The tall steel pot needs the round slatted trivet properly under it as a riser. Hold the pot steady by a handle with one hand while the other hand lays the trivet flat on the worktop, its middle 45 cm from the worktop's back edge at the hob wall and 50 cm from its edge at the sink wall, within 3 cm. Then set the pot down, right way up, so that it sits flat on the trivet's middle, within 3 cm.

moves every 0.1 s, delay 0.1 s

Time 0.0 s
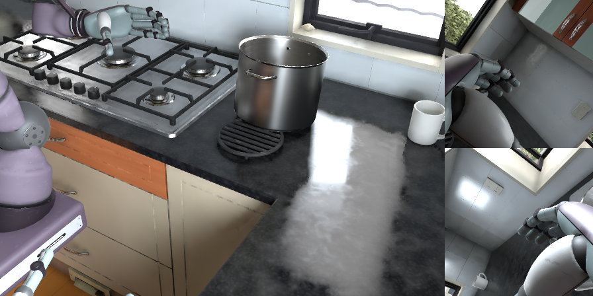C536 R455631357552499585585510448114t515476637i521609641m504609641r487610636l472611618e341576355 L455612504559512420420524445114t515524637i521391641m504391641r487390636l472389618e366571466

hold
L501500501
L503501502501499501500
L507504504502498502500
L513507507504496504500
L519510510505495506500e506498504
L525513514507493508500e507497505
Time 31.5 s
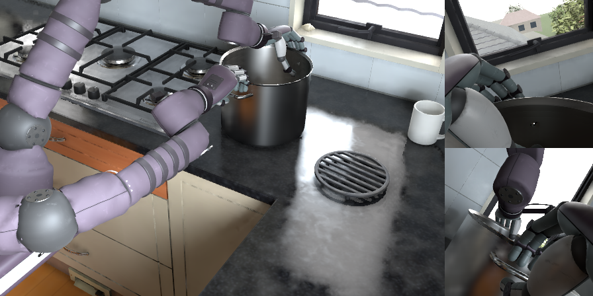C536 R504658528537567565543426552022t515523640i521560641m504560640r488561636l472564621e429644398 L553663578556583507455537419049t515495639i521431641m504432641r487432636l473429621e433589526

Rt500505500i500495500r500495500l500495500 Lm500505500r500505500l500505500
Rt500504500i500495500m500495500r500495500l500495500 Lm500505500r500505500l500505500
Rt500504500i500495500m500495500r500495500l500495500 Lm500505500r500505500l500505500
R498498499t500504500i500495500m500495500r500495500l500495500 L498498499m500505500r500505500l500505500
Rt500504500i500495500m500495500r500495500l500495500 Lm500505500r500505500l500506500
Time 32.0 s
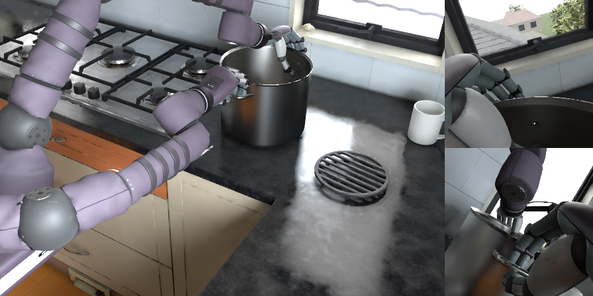C536 R504660528536568564543427553005t515531640i521551641m504552641r488552636l472554621e429644399 L553663578555583507455537419044t515496639i521431641m504441641r487441636l473436621e433589526

Rt500504500i500495500m500495500r500495500l500495500 Lm500505500r500499500l500506499
Rt500504500r500499499 Lm500505500r500499500l500506499
Rt500501500i500499499m500500499r500498499l500495500 Lm500506500l500506500
Rt501511496i499493496m500498498r500497498 Lt500496500i500503499m500501499r500501500l501500500
Rt502522491i499488493m500496497r501496498 Lt500486499i499508498m500503497r500502499l500498500
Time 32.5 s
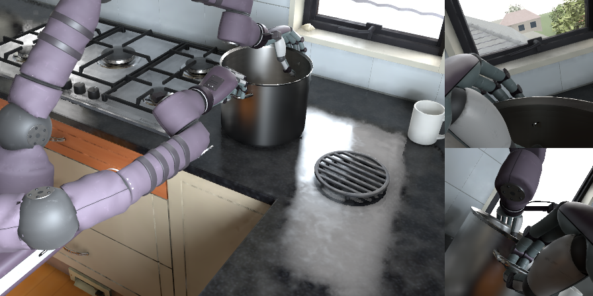C536 R504660528536568564543427553000t515534640i521548641m504547640r487550636l472547621e429643399 L553663579555583507455537419041t515495639i521431641m504447642r487441636l472444621e432589526

Rt503529487i498484492m500493497r501495498 Lt501475497i499513496m500505496r501503499
Rt503526488 Lt502471495i499515495m500508496r501504499
Rt503525489i498484492l500499500 Lt502481498i500511497m500506498r500503499l500501499
Rt502518494i499488495m500497499 L499497499t502479496i500515496m501511497l501507499
Lt502475496i499516496r500503499
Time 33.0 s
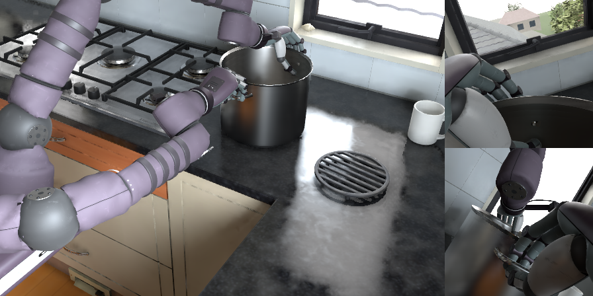C536 R504661528536568564544427553000t516539638i524545640m504543638r488546635l472545621e429644399 L553663578555583506455536419032t515489639i521435640m504447640r487443635l472442620e432589526

Rt502521492i495488494m501497499 Lt503471494i499517495m501511496l500504500
R498496499t504523490m501497498l500501500 Lt502469493i499517494m500511495l500501500
R498494499t504526488i497486492m501496497 L499495500i499517494
R498491499t504527488i496485492m500494497 L499492500r501502500
R498485499 L499486501
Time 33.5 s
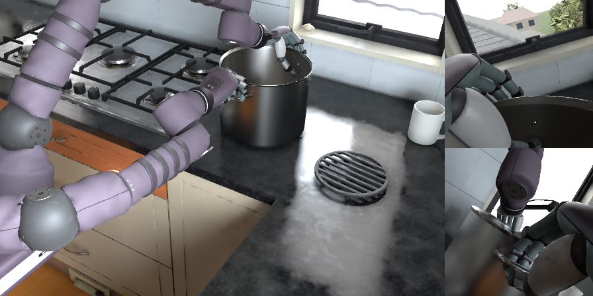C536 R504660528536568564544427553000t515539638i521545640m505543638r488546635l472544620e429644399 L553663578555583505454535419031t515488639i521436640m504448641r487444635l472446621e432589526

R498478500t504527488i498484492m500495498 L499477501
R497471500 L499468501
R497464499 L499464501r500504499
R496467499t503529487m500495497 L499468502
R496476499r500500501 L499477502
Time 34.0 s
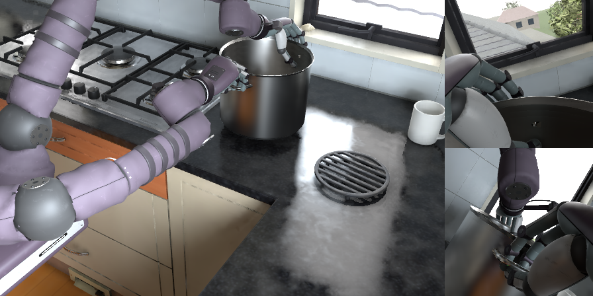C536 R505652528536568564544427553000t516538639i526542640m504541638r488545635l472545620e428639399 L553656577554584505454535418031t515489640i521437640m504449641r488445636l472446621e429587526

R496487499m501495498l501500500
Ri492485492
hold
hold
R503495492500501499500i495484492r500497499 L506494494502499498500
